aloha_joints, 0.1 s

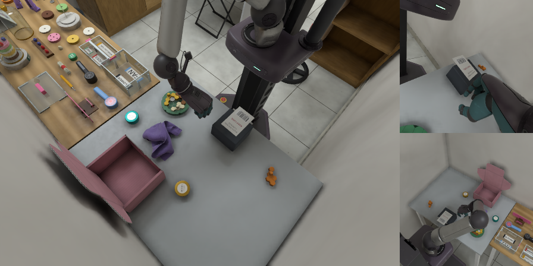R joints 45 53 48 109 -4 51 -115, 401 49 103, -1 2 -100, -42 91 2, 10, tips 15 29 124, 15 65 125, 7 43 74, -10 40 66, -21 39 59. Torso joints 723. Base. Camera 722 353 823, -32 -30 -90, -74 67 4
[0.782, 0.917, 0.844, 1.899, -0.078, 0.896, -2.010, 0.11, 0.015, 0.029, 0.124, 0.015, 0.065, 0.125, 0.007, 0.043, 0.074, -0.010, 0.040, 0.066, -0.021, 0.039, 0.059, 0.723, 0.000, 0.000, 0.000]

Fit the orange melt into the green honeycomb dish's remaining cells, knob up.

[0.614, 0.921, 0.878, 1.901, -0.089, 0.869, -1.950, 0.11, 0.015, 0.028, 0.124, 0.015, 0.065, 0.125, 0.007, 0.044, 0.074, -0.010, 0.040, 0.065, -0.021, 0.039, 0.059, 0.723, 0.000, 0.000, 0.000]
